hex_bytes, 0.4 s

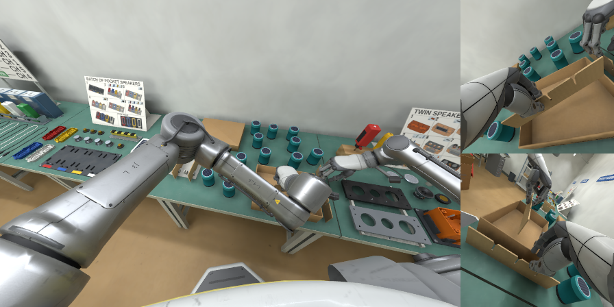R 420 568 366, -18 98 4, -96 -18 20, 17, tips 16 34 134, 25 67 135, 7 67 135, -11 43 71. L 206 535 308, 0 100 8, 1 8 -100, 0, tips 17 -44 134, 26 -58 135, 7 -58 135, -11 -47 60. Base. Camera 657, 0 74 67, 100 0 0

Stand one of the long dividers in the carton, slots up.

800800800800800800D678008008008008008008008008008008008007FF80083C800800800FFF8007F67F2800800800800800800800800800800800800
